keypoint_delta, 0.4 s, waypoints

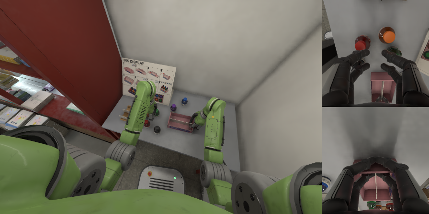R 223 691 324, -22 97 6, -27 0 -96, 0, tips 18 -6 146, 18 7 146, -18 7 147, -18 -7 147. L -67 630 365, 2 100 0, 28 -1 96, 26, tips 18 21 147, 18 -21 147, -18 -21 146, -18 21 146. Base. Camera 723, 0 82 57, 100 0 0

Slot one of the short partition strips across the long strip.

R499500500501500500501500500t500503499i500497499m500494497r500505498 L347514511495501494496500503t500499500i500500500m500500501r500501500 B500500500
